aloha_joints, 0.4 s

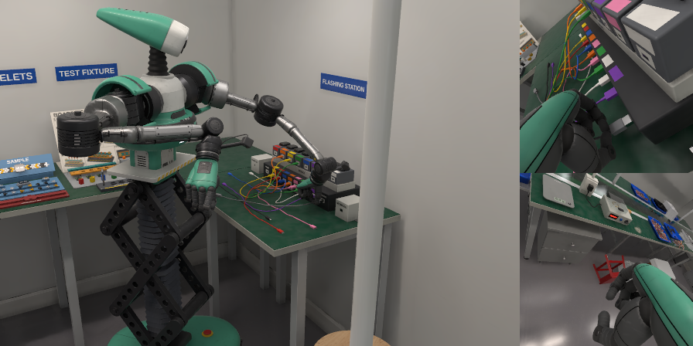R joints 97 78 -99 130 -123 108 -57, 377 -359 251, 0 0 -100, 26 -97 0, 8, tips 18 30 107, 18 64 108, 6 44 74, -10 40 66, -21 39 60. L joints 72 33 -101 61 -103 101 -5, 460 316 29, 2 7 -100, 78 -63 -2, 0, tips 17 -40 106, 19 -53 108, 6 -45 63, -10 -43 56, -22 -42 51. Torso joints 344. Base. Camera 935 -1410 763, -35 88 -32, 93 37 0
[1.258, 0.570, -1.759, 1.071, -1.794, 1.761, -0.083, 0.00, 0.017, -0.040, 0.106, 0.019, -0.053, 0.108, 0.006, -0.045, 0.063, -0.010, -0.043, 0.056, -0.022, -0.042, 0.051, 1.684, 1.363, -1.720, 2.270, -2.140, 1.883, -0.997, 0.09, 0.018, 0.030, 0.107, 0.018, 0.064, 0.108, 0.006, 0.044, 0.074, -0.010, 0.040, 0.066, -0.021, 0.039, 0.060, 0.344, 0.000, 0.000, 0.000]

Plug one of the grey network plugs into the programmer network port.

[1.260, 0.561, -1.761, 1.030, -1.798, 1.755, -0.117, 0.00, 0.020, -0.052, 0.098, 0.022, -0.042, 0.101, 0.006, -0.044, 0.063, -0.010, -0.042, 0.057, -0.022, -0.042, 0.052, 1.684, 1.362, -1.720, 2.268, -2.140, 1.883, -0.997, 0.09, 0.018, 0.030, 0.107, 0.017, 0.063, 0.108, 0.006, 0.044, 0.074, -0.010, 0.040, 0.066, -0.021, 0.039, 0.060, 0.344, 0.000, 0.000, 0.000]
